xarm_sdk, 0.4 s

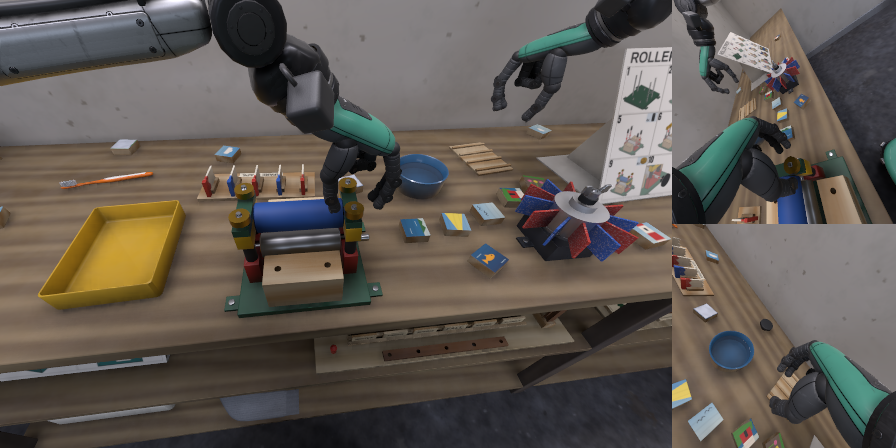R 618 -394 192, 1 1 -100, 91 42 1, 38, tips 15 21 124, 24 73 126, 6 73 125, -10 40 66, -21 39 60. L 431 -78 158, 0 1 -100, -24 97 1, 42, tips 11 -15 124, 24 -72 125, 6 -72 125, -10 -40 66, -21 -39 60. Base. Head -7 36. Camera 162 -11 394, 69 -10 -71, -12 -99 2
right.set_servo_cartesian([618.3, -394.4, 191.8, 179.5, -0.3, 114.9])
right.set_gripper_position(334)
right.move_thumb(14.8, 20.5, 124.0)
right.move_index(23.8, 73.1, 125.5)
right.move_middle(6.4, 73.4, 125.0)
right.move_ring(-10.1, 40.0, 65.9)
right.move_little(-21.1, 38.8, 59.9)
left.set_servo_cartesian([431.2, -78.4, 158.0, 179.6, 0.3, -166.1])
left.set_gripper_position(373)
left.move_thumb(11.2, -15.1, 124.4)
left.move_index(23.7, -72.2, 125.4)
left.move_middle(6.1, -72.3, 125.2)
left.move_ring(-9.6, -40.5, 65.7)
left.move_little(-21.4, -38.8, 59.7)
base.move(0.0, 0.0, 0.0)
head.move(-7.0, 35.6)

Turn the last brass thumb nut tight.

right.set_gripper_position(336)
right.move_thumb(14.9, 20.3, 124.0)
right.move_index(23.7, 73.6, 125.3)
right.move_middle(6.5, 73.5, 124.9)
right.move_ring(-10.1, 40.1, 65.6)
right.move_little(-20.9, 38.7, 60.0)
left.set_servo_cartesian([435.2, -77.1, 158.7, 179.9, 0.7, -137.1])
left.set_gripper_position(321)
left.move_thumb(15.2, -21.1, 124.4)
left.move_index(23.7, -72.2, 125.3)
left.move_middle(6.1, -71.7, 125.4)
left.move_ring(-9.6, -40.4, 65.7)
left.move_little(-20.9, -39.1, 59.2)
base.move(-0.1, -0.2, 0.0)
head.move(-7.1, 35.6)
